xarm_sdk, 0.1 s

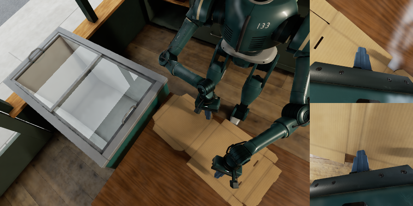R 438 20 868, 24 24 -94, 24 -95 -18, 0. L 666 190 865, 42 -12 -90, 23 -94 23, 0. Base. Camera 772 148 1800, -24 -40 -88, -57 80 -20
right.set_servo_cartesian([437.5, 20.0, 868.4, -169.3, -16.4, 11.2])
right.set_gripper_position(0)
left.set_servo_cartesian([665.5, 189.9, 864.6, 165.6, -21.9, 19.4])
left.set_gripper_position(0)
base.move(0.0, 0.0, 0.0)

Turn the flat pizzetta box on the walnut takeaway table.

right.set_servo_cartesian([438.1, 20.8, 864.4, -169.2, -16.3, 11.2])
left.set_servo_cartesian([665.3, 191.3, 861.6, 165.6, -22.0, 19.4])
left.set_gripper_position(7)
